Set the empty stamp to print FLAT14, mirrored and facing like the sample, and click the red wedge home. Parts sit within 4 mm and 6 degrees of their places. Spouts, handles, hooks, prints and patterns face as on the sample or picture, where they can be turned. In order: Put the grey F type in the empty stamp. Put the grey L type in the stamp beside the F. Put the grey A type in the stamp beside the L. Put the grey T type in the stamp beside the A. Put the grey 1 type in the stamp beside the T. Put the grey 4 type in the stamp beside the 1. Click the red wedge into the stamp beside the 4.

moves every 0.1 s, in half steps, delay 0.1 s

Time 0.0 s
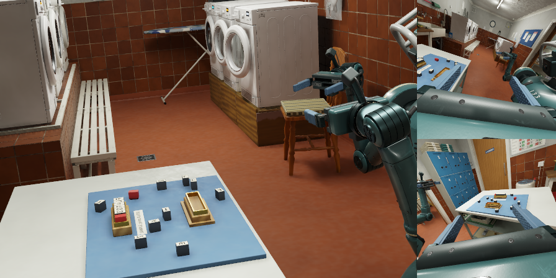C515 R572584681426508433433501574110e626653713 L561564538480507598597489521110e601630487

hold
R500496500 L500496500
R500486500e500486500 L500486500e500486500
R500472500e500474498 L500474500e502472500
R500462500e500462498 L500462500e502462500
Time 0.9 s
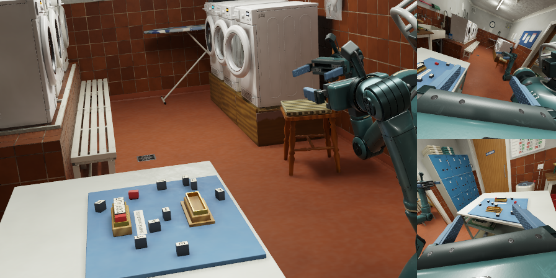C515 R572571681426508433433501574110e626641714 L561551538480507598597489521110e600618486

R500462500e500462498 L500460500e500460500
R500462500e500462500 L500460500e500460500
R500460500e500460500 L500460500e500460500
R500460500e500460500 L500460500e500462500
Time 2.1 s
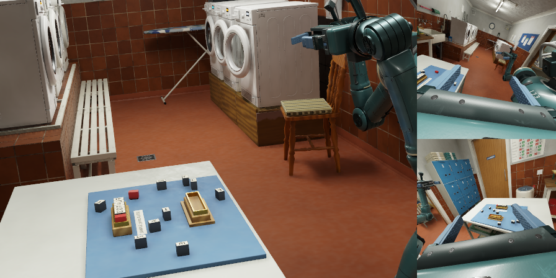C515 R572547681426508433433501574110e626616713 L562527538480507598597489521110e600593487

hold
hold
hold
hold
B503497498
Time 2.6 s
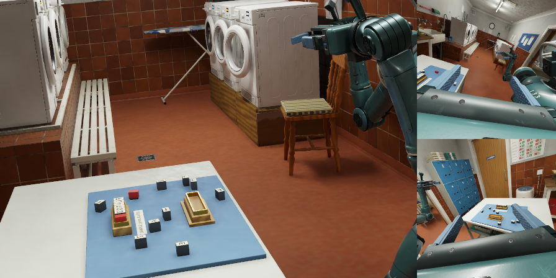C515 R572547681426508433433501574110e626616712 L561527538480507598597489521110e601593487

B510492493
B518486488
B526481483
B532476478
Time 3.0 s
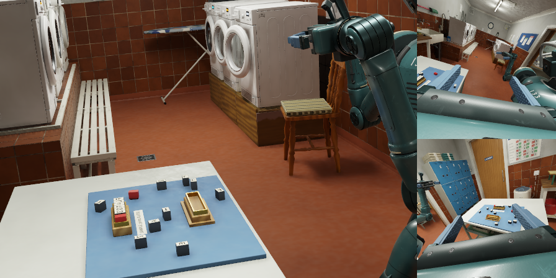C515 R569547687424508435435501576110e624616716 L554527544483507598598489518110e594593491

B536472475
B541468472
B544465470
B546463468
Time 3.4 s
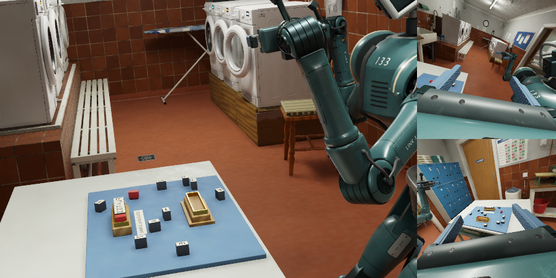C515 R558547705420508441441501581110e616616729 L533527564490507599599489510110e570593506

B547463467
B546464468
B544465470
B540468472
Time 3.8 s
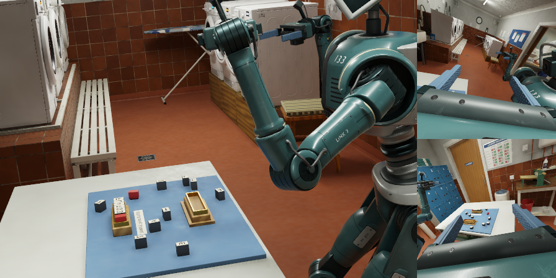C515 R548547729414508449449501586110e608616747 L508527592500507600599489500110e540593530

B536471475
B530476479
B524481483
B518487488
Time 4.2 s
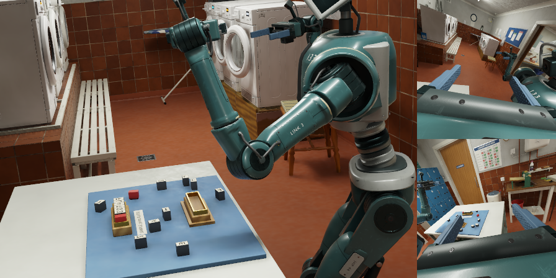C515 R542547748411508456456501590110e603616762 L492527614508507599599489493110e518593551

B510493493
hold
hold
hold
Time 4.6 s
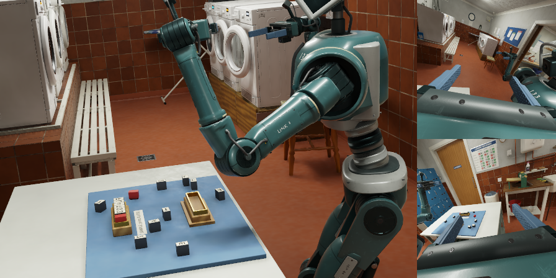C515 R541547752410508457457501590110e601616767 L489527619509507599599489491110e511593558

hold
hold
hold
hold
L500502502498500498500
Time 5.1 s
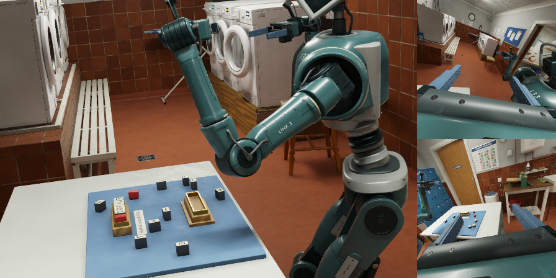C515 R541547752410508457457501590110e601616767 L489527619509507599599489492110e512593558

L498508512495500495500
L493518523490498490500e494498507
L490530537484498480500e492498511
L489544551475496472500e489494512
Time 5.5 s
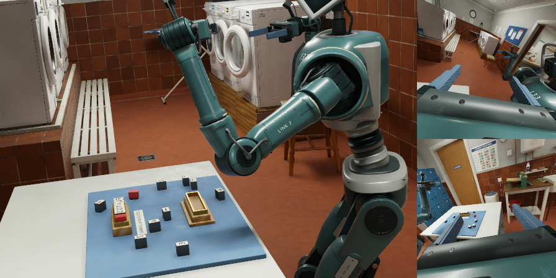C515 R541547752410508457457501590110e601616767 L488529621509511599598484493110e511593558

L487556561470494469500e489492514
L488566565464490466500e487488516
L491578570459486463500e486490518
L493588572453482460500e483488521
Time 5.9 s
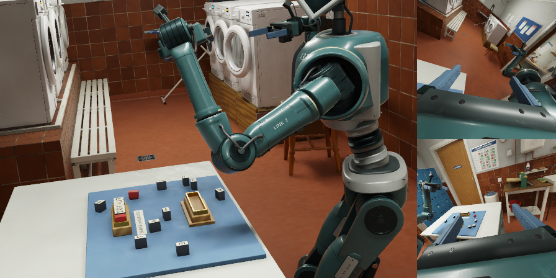C515 R541547752410508457457501590110e601616767 L486541634510530595592462503110e509591561

L495596571451478461500e483486523
L499604565448472465500e483486523
L503610556445466468500
L505610546447462472500
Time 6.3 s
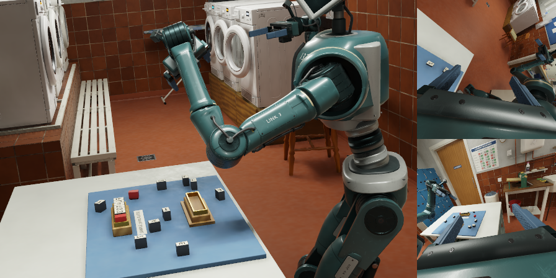C515 R541547752410508457457501590110e601616767 L485562649508560580575444535110e505588566

L505608536447458479500
L505606526450456485500e487484522
L505602515453454492500e487480522
L503592505457454499500e488480518
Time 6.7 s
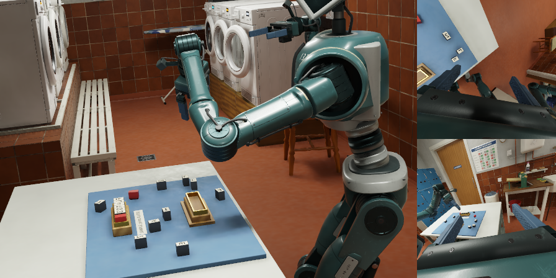C515 R541547752410508457457501590110e601616767 L486586658500586551548455575110e502585572

L501584496462454504500e490484520
L500574490467458509500e490482516
L499564487471462510500e490484516
L497552485477466514500e492486517
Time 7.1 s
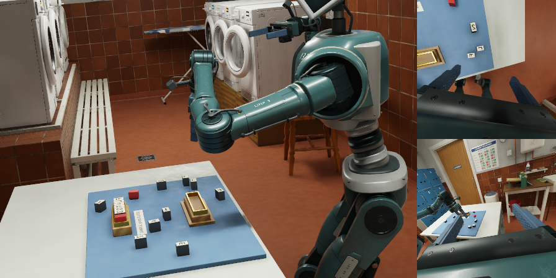C515 R541547752410508457457501590110e601616767 L487607657483597518516484597110e499580577

L497542485483472515500e495488515
L497532485487478514500e496490509
L497524487490484510500e496492507
L497514493492490507500e497494505
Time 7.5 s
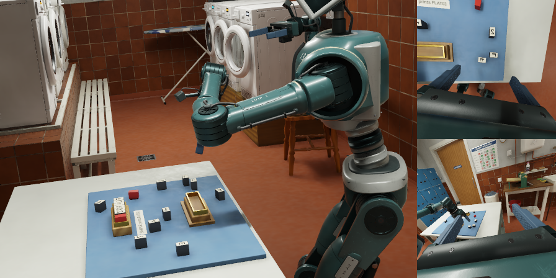C515 R541547752410508457457501590110e601616767 L486615654472596503499497600110e498578579

L499508496497494504500
hold
hold
hold
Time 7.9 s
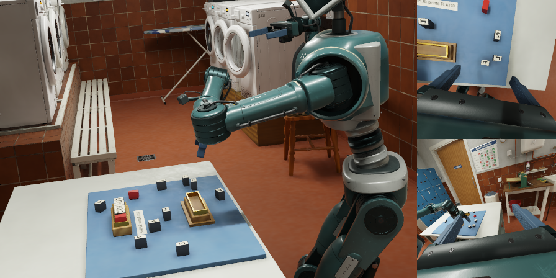C515 R541547752410508457457501590110e601616767 L485617653469595498493500600110e498578580

L500502500500500500460
L500510500500500500460e500496500
L498522500500498500460e499492494
L495542497500496500460e501498494
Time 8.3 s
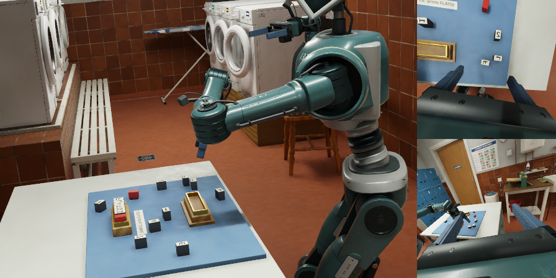C515 R541547752410508457457501590110e601616767 L485618653469595498493500600093e498578580

L491560496498496500460e503514495
L485570495500496500466
L482572496500496500500
L484558497
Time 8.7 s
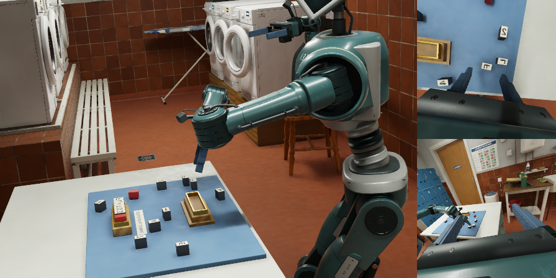C515 R541547752410508457457501590110e601616767 L483631652469595497490500600057e498580578

L488542498
L492528498
L494516501
L498508502
